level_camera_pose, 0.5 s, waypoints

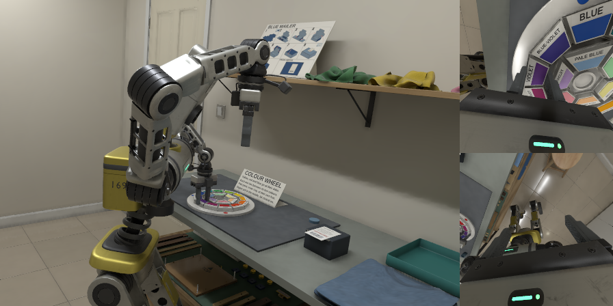R 54 148 923, 0 100 1, -5 1 -100, 110. L -70 555 1575, 1 100 1, 77 -1 63, 37. Base. Camera 598, 2 20 98, 100 -9 0
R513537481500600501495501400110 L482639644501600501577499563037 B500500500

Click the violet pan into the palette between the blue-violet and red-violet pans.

R514537482500600500495500400110 L482638644500600500577500563027
